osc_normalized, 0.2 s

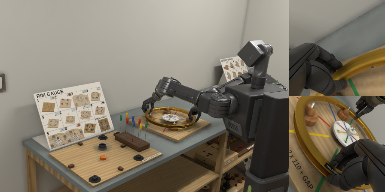R 472 22 56, -1 3 -100, 71 71 1, 12, tips 12 29 104, 20 54 105, 5 54 105, -8 36 47, -18 35 43. L 685 238 56, -3 2 -100, -70 -72 0, 9, tips 12 -26 104, 21 -47 106, 5 -47 104, -9 -36 47, -18 -35 43. Base. Camera -980 1173 787, 84 -45 -31, -46 -89 7

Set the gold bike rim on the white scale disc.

[0.000, 0.000, 0.000, 0.000, 0.000, 0.000, 0.58, -0.002, -0.029, 0.003, 0.000, 0.026, 0.002, 0.000, 0.025, 0.002, 0.000, 0.000, 0.000, 0.000, 0.000, 0.000, -0.002, 0.000, -0.005, 0.000, 0.000, 0.000, 0.68, 0.000, 0.016, 0.002, 0.001, -0.025, 0.002, 0.002, -0.021, 0.002, 0.000, 0.000, 0.000, 0.000, 0.000, 0.000, 0.000, 0.000, 0.000]
